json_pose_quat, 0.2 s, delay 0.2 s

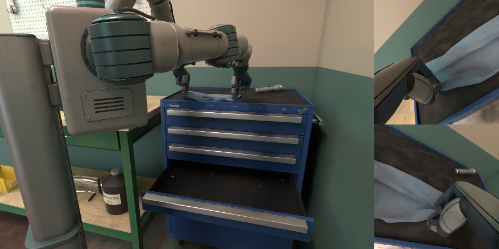R 654 213 420, -11 13 -98, 85 52 -3, 15, tips 15 24 122, 15 71 123, 6 36 87, -9 31 78, -18 33 70. L 475 377 428, 0 -1 -100, -69 -72 0, 0, tips 14 -44 119, 16 -57 121, 7 -32 70, -8 -29 64, -17 -31 56. Camera -15 -597 606, 43 85 -30, 89 -46 -2
{"right": {"position": [0.654, 0.213, 0.420], "rotation": [0.083, -0.487, -0.869, -0.030], "gripper": 0.015, "thumb": [0.015, 0.024, 0.122], "index": [0.015, 0.071, 0.123], "middle": [0.006, 0.036, 0.087], "ring": [-0.009, 0.031, 0.078], "little": [-0.018, 0.033, 0.070]}, "left": {"position": [0.475, 0.377, 0.428], "rotation": [0.002, 0.928, -0.373, 0.002], "gripper": 0.000, "thumb": [0.014, -0.044, 0.119], "index": [0.016, -0.057, 0.121], "middle": [0.007, -0.032, 0.070], "ring": [-0.008, -0.029, 0.064], "little": [-0.017, -0.031, 0.056]}}

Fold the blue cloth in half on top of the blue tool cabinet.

{"right": {"position": [0.654, 0.213, 0.410], "rotation": [0.084, -0.488, -0.868, -0.031], "middle": [0.006, 0.036, 0.088], "ring": [-0.008, 0.031, 0.077], "little": [-0.018, 0.032, 0.071]}, "left": {"thumb": [0.018, -0.066, 0.107], "index": [0.021, -0.030, 0.109], "ring": [-0.008, -0.029, 0.063], "little": [-0.017, -0.031, 0.057]}}
